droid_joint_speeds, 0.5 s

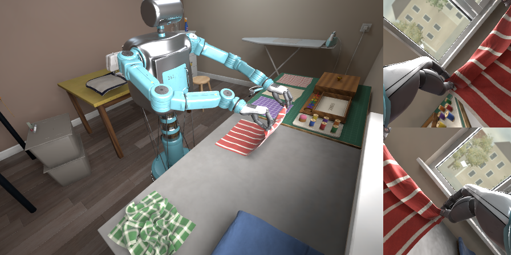R joints 78 16 -86 70 5 -47 73, 715 -53 975, 54 0 -84, 82 21 53, 0, tips 18 44 122, 22 54 126, 7 48 122. L joints 64 36 -65 77 10 -33 53, 714 222 958, 55 0 -84, -82 21 -53, 0, tips 18 -44 123, 22 -56 126, 4 -48 122. Torso joints 323. Base. Camera 899 -736 1461, -55 60 -58, 77 64 -7

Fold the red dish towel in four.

[-0.02, -0.24, 0.00, -0.59, 0.11, 0.33, -0.10, 1.00, 0.000, 0.000, 0.000, 0.000, 0.000, 0.000, 0.000, 0.000, 0.000, 0.13, -0.23, -0.13, -0.53, 0.22, 0.24, -0.17, 1.00, 0.000, 0.000, 0.000, 0.000, 0.000, 0.000, 0.000, 0.000, 0.000, 0.000, 0.000, 0.000, 0.000]
